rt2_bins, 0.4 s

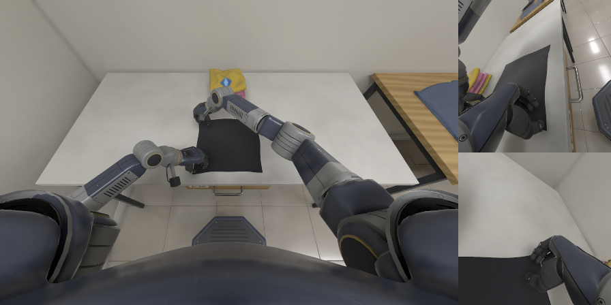R 614 129 818, 0 0 -100, 53 85 0, 28, tips 15 25 124, 21 68 125, 4 69 126, -13 69 121, -28 71 109. L 364 129 818, 0 0 -100, -53 85 0, 28, tips 15 -25 124, 21 -68 125, 4 -68 125, -12 -69 122, -28 -71 109. Base. Head 0 60. Camera 100 1 1415, 50 0 -87, 0 -100 0

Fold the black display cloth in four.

0 128 128 126 128 128 128 180 128 128 128 128 128 128 128 128 128 128 128 128 128 128 128 128 128 125 128 128 128 181 128 128 128 128 128 128 128 128 128 128 128 128 128 128 128 128 128 128 128 128
